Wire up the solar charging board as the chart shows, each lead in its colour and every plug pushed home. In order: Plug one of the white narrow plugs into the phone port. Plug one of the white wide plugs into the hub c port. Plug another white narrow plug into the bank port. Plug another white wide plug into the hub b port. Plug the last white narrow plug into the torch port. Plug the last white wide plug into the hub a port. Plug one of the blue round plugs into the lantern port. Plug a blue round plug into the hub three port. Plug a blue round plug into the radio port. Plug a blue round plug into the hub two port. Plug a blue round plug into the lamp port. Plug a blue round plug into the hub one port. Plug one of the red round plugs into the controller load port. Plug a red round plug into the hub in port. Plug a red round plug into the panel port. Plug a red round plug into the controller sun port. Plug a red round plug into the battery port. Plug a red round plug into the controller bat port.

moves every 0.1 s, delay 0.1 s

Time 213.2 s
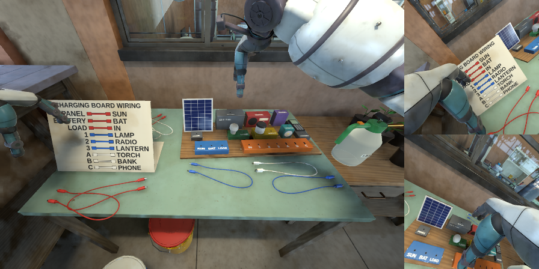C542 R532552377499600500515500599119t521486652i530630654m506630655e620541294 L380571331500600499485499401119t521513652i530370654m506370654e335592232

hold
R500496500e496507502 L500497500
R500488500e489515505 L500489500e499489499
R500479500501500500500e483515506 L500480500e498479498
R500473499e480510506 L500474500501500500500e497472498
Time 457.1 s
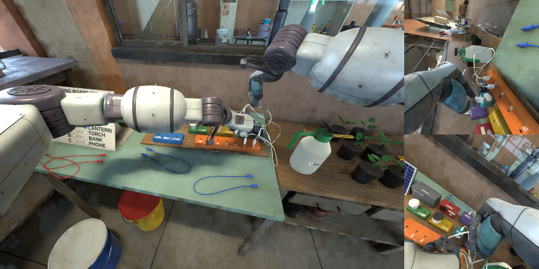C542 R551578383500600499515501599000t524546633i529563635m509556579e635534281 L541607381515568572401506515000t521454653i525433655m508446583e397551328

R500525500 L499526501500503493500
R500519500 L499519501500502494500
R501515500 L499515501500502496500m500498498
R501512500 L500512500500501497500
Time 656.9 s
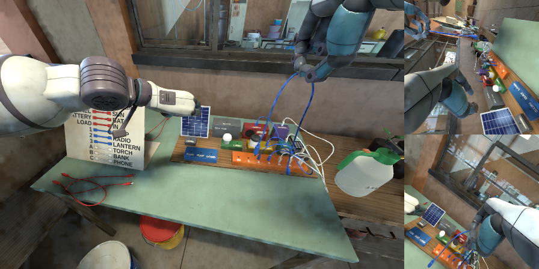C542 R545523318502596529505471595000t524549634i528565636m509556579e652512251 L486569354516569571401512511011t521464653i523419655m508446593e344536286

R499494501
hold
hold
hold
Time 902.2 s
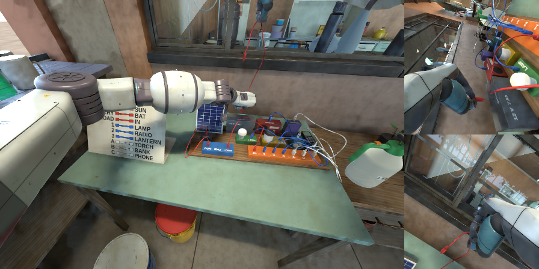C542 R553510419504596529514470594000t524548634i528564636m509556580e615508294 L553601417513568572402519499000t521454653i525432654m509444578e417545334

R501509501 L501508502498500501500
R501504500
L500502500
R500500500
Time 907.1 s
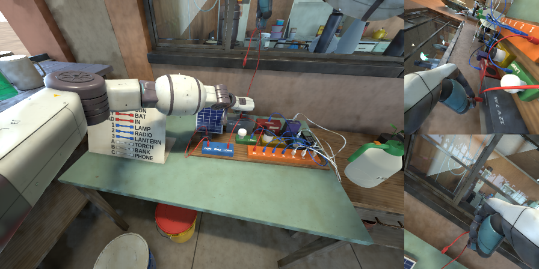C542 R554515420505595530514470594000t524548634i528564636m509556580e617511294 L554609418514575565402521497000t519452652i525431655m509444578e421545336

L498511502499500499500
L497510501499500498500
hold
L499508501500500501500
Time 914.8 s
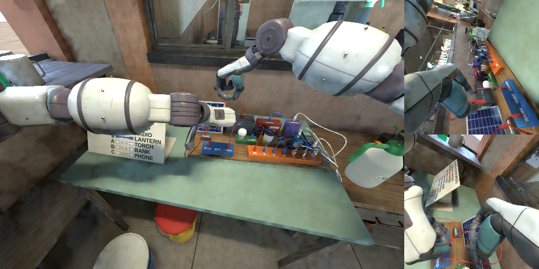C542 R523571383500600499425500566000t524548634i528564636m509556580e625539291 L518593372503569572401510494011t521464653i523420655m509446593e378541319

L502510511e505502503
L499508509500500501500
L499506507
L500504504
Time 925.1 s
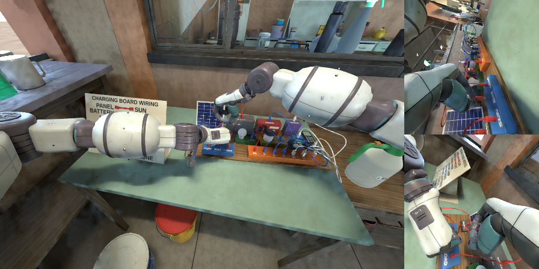C542 R523599382500600499425500566000t524548634i528564636m509556580e627553289 L518620376509568572402517495000t522452653i525431654m509444579e377563316

hold
hold
L500501500
hold
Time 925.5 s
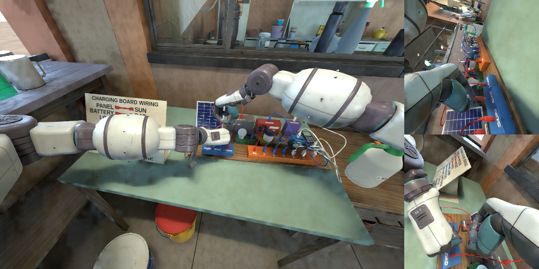C542 R523600381500600500425500566000t524548634i528564636m509556580e627553289 L518620376509568573402518495000t522452653i525431654m509444579e377564315

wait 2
L500501499500500501500
L500502499
L500503498501500501500
L500504498501500501500
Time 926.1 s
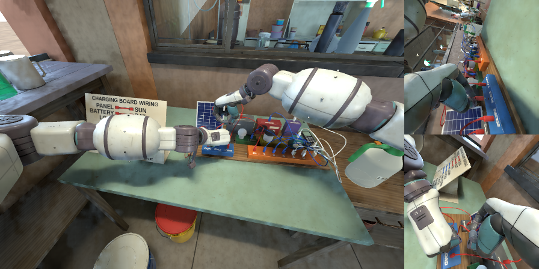C542 R523600381500600500425500566000t524548634i528564636m509556580e627553289 L518621376508568573402517495000t522452653i525431654m509444579e377564315

L500504498501500501500
L500502499501500501500
L500502500
L501502501
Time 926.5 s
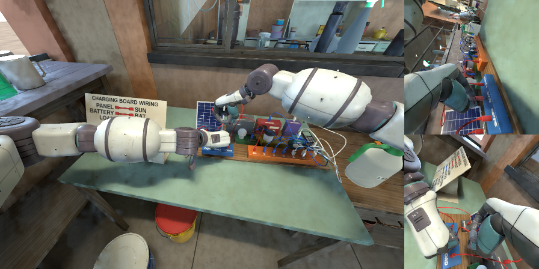C542 R523600381500600499425500566000t524548634i528564636m509556580e627553289 L518622376507567574401516495000t522452653i525431654m509444579e378565315

L501502502
L501502502
L501503503
L501503503
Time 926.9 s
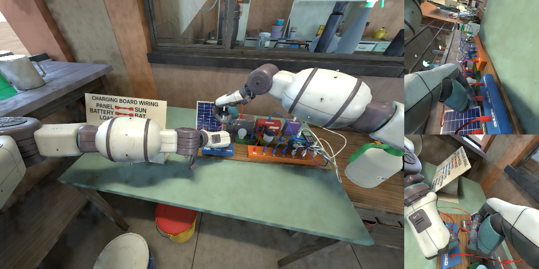C542 R523600381500600500425500566000t524548634i528564636m509556580e627553289 L518623376507567574401516495000t522452653i525431654m509444579e378565315

L501503502
L500504500
L498505498500500498500
L497506497500500497500
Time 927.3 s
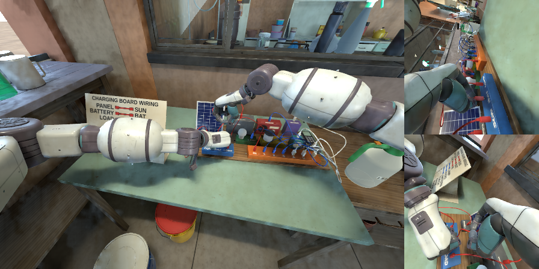C542 R523600381500600500425500566000t524548634i528564636m509556580e627553289 L519624377507567574401516495000t521452653i525431654m509444579e378567315

L497505498
hold
R500500501
hold
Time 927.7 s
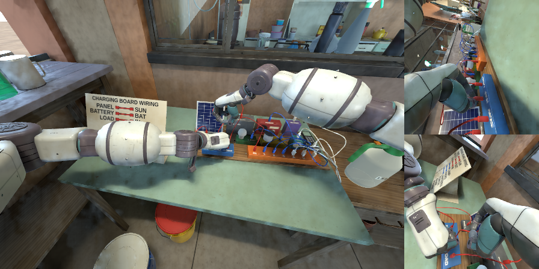C542 R523600381500600500425500566000t524548634i528564636m509556580e627553289 L518624376509566574402518496000t520452653i525431655m509444579e377568314

Lt502490497i501510497
L499505501t502488496i501512496
L499507501499500499500
L499508501499500498500
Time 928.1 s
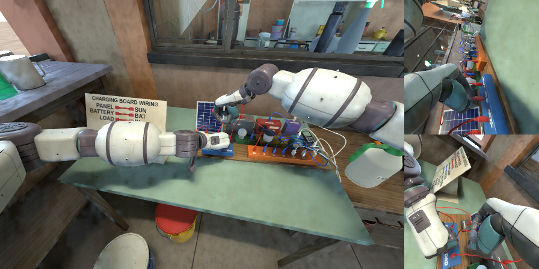C542 R523600382500600500425500566000t524548634i528564636m509556580e627553289 L518625376509566574402518496000t520451653i525431655m509444579e377569314

L498510500
L498511500
L498511501499500499500
L498511502
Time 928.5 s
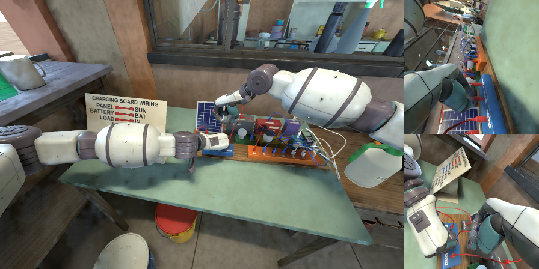C542 R523599382500600500425500566000t524548634i528564636m509556580e627553289 L518626376511566574402521496000t519450652i524430655m509444579e377571313

L498509501499500499500
L498508500500500498500
L497508500
L498507501499499501500
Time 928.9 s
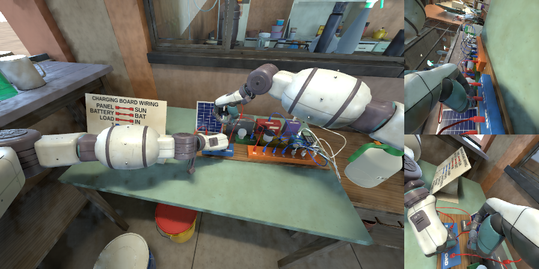C542 R523600382500600500425500566000t524548634i528564636m509556580e627553289 L518627376513566574403523496000t518450652i524430655m509444579e376573312

L500506501499499504500
hold
hold
L499506501499500501500
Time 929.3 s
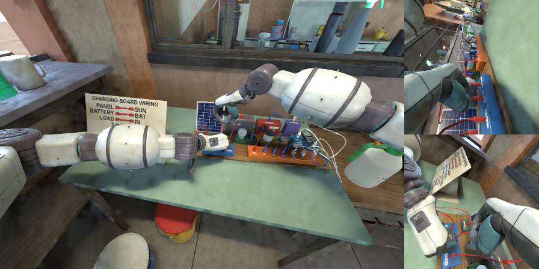C542 R523600382500600500425500566000t524548634i528564636m509556580e627553289 L518627376511566574402521496000t518449652i524429655m509444579e376572313

hold
hold
L499504500
L499502500
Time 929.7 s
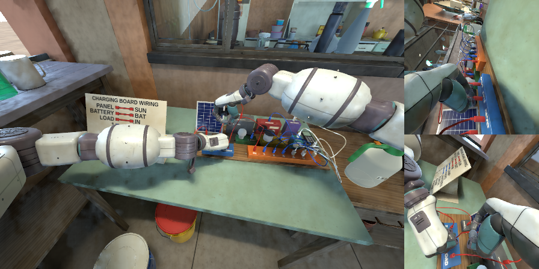C542 R523599382500600500425500566000t524548634i528564636m509556580e627553289 L518626376511566574402521496000t518449652i524429655m509444579e377572313

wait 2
L499502500
hold
L500500500500500500500
hold
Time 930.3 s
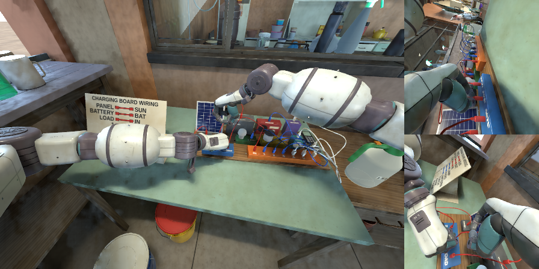C542 R523600381500600500425500566000t524548634i528564636m509556580e627553289 L518626376511567574402521496000t519450652i524430655m509444579e376571313

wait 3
Lt503494498i502509497m500501502
Lt502504500i500500499m500502507
Lt502512501i499492500m500500508
Lt502514501i499490500m499500511
Lt501513501i498490500
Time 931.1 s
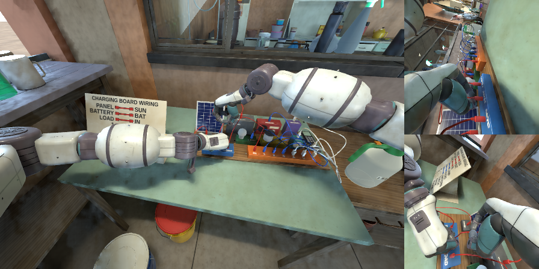C542 R523600381500600500425500566000t524548634i528564636m509556580e627553289 L518626376511567574402521496001t521457653i524426655m509445586e376571313

Lt500505500i499495500m500501505
Li500499500m500500502
Lt500499500
hold
R500500501
R501501505 L499498492
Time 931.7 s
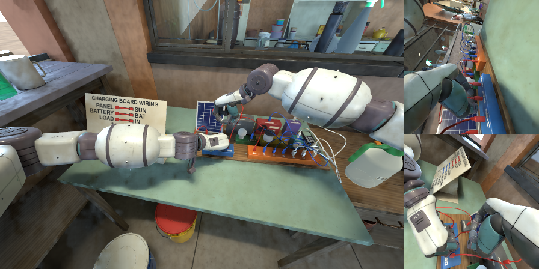C542 R523600381500600500425500566000t524548634i528564636m509556580e627553289 L518626376511567574402521496012t521465653i523419655m508445593e376571313

R501503511 L498495482
R502504515 L498491473
R502503516 L498488470
R502503514 L499487470e493495497
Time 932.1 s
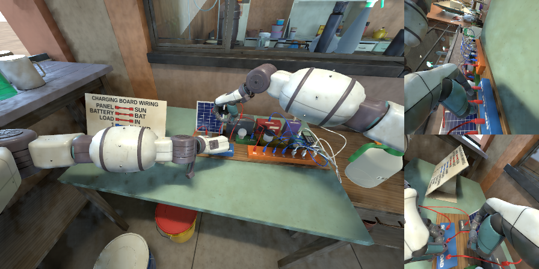C542 R524601386499600499425500566000t524548634i528564636m509556580e625554290 L517624368511567574402521496012t521465653i523419655m508445593e374571311

R502503512501500500500 L499489472e495495498
R501502508 L499491477e496497498
L499493482e497499497
R500500500 L500495489e499499499
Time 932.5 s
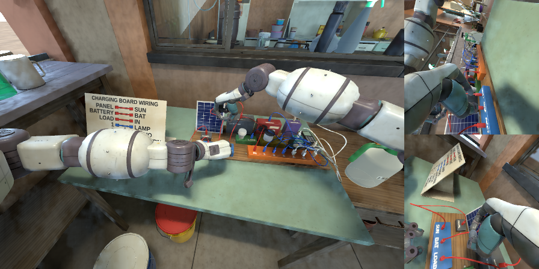C542 R524601390499600500425500566000t524548634i528564636m509556580e623555292 L517619358511567574402521496012t521465653i523419655m508445593e372570309

L500498495
hold
hold
hold
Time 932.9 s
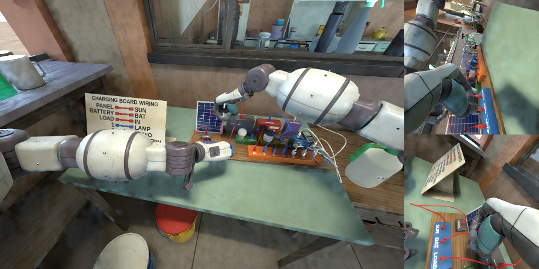C542 R524601390499600500425499566000t524548634i528564636m509556580e623555292 L516618356511567574402521496012t521465653i523419655m508445593e371570309

L499487499
Rt500498502i499504502m500499503 L496473498
Rt498482508i496520508m500500507 L483467492500501501500
Rt498473510i495531510m500497509 L469471485499502502500
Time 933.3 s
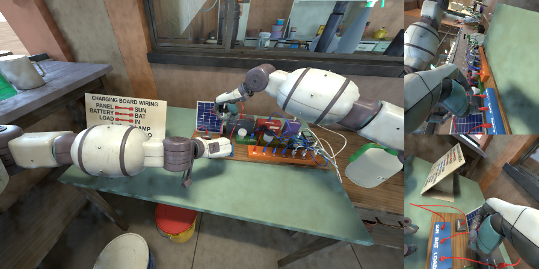C542 R524602390499600500425499566000t523544637i527570639m509555583e623555292 L514610354511567574402520496012t521465653i523419655m508445593e368565308

Rt497474508i495529508m500499510 L458472483499504502500
Rt498483504m500500507 L457470485499505502500e458462466
L462463493499505503500e465457469
L471456502499504503500e473456475
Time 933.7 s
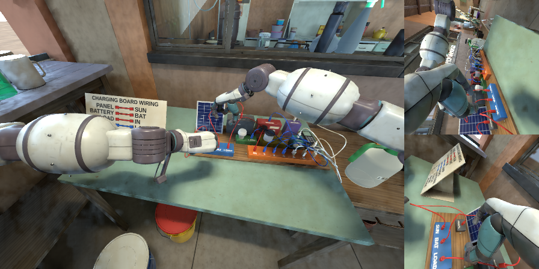C542 R524601390499600500425499566037t520519645i522598647m509554592e624555292 L500599349513567573402518501012t521465653i523419655m508445593e356554299

L478453508499504503500e483457481
Rt502500500 L483456509499504503500
L485460509499504502500
L487465508499503502500
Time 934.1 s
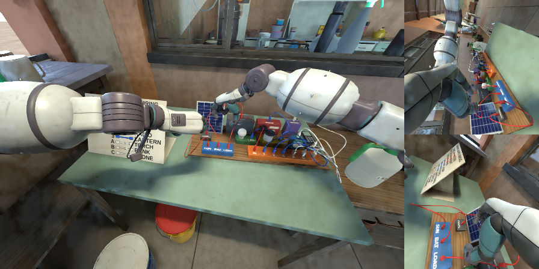C542 R524602390499600500425499566039t522517645i522599647m509554593e623555292 L490579352515568572401514508012t521465653i523419655m508445593e346536289

L489471507499502501500
R500498500 L492477505500502501500
R500491501 L496487503
R500481501
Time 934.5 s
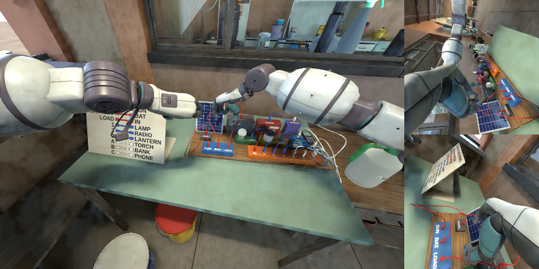C542 R524601390499600500425500566039t522517645i522599647m509554593e623555292 L487570354516569571401512511012t521465653i523419655m508445593e344531286

R500471500e500484502 L500500501
R500465500e500482502
R500461500e499480503
R500461500e497482504
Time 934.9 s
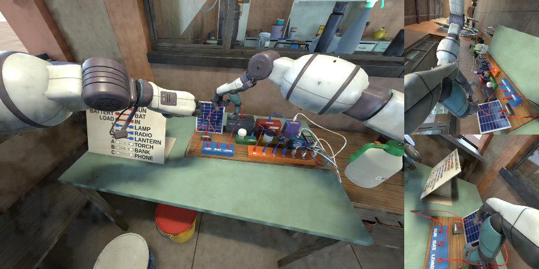C542 R524589390499600500425499566039t522517645i522599647m509554593e623550293 L487570354516569571401512511012t521465653i523419655m508445593e344530286

R500460500e498480503
R500461501
R500465500
R500466500
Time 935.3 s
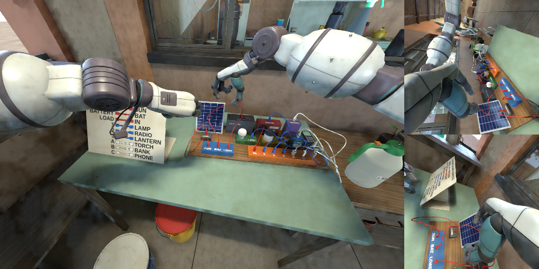C542 R524573390499600500425499566039t522517645i522599647m509554593e622542294 L487570354516569571401512511012t521465653i523419655m508445593e344530286

R499470500
R500474500e497485502
R500480501
R500483501
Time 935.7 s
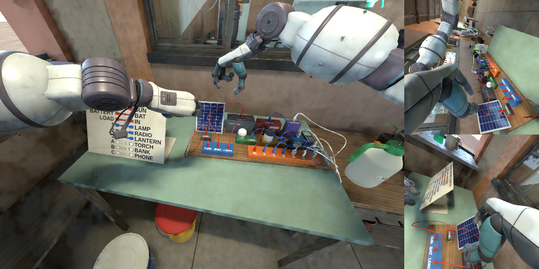C542 R524561390499600500425499566039t522517645i522599647m509554593e621536295 L487570354516569571401512511012t521465653i523419655m508445593e344530286

R499491500
hold
hold
hold
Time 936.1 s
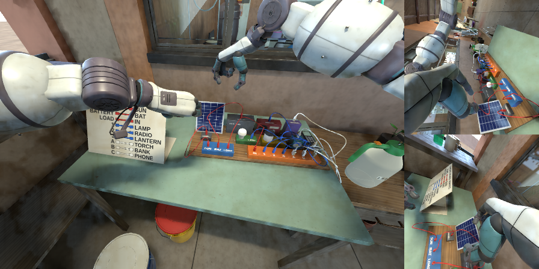C542 R524558390499600500425500566039t522517645i522599647m509554593e620534295 L487570354516569571401512511012t521465653i523419655m508445593e344530286

hold
hold
hold
hold
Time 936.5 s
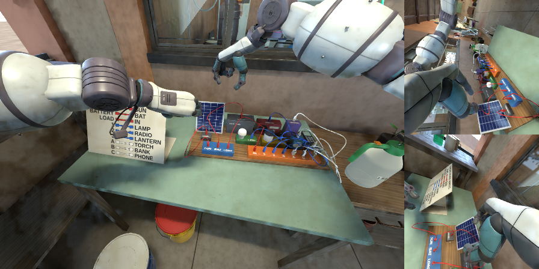C542 R524558390499600500425500566039t522517645i522599647m509554593e620534295 L487570354516569571401512511012t521465653i523419655m508445593e344530286

hold
hold
